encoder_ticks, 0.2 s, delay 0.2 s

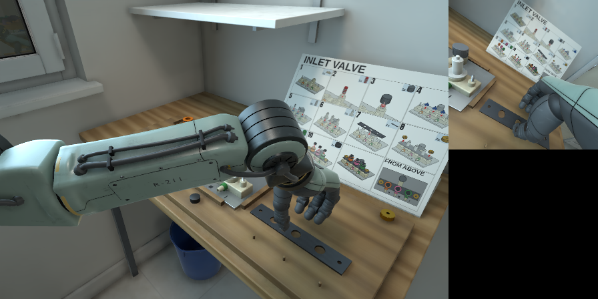R joints 87 7 91 22 -68 -33, 196 -519 65, 5 2 -100, 55 -83 1, 37, tips 19 28 149, 27 83 150, 5 85 150, -16 85 146. Torso joints 784. Base. Camera -176 -351 448, 85 -8 -52, -11 -99 -2
3041,2131,3084,2301,1279,1677,37,19,28,149,27,83,150,5,85,150,-16,85,146,784,0,0,2048

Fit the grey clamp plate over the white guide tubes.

3044,2132,3077,2304,1283,1672,30,20,33,148,27,79,150,5,83,150,-16,84,146,784,0,0,2048
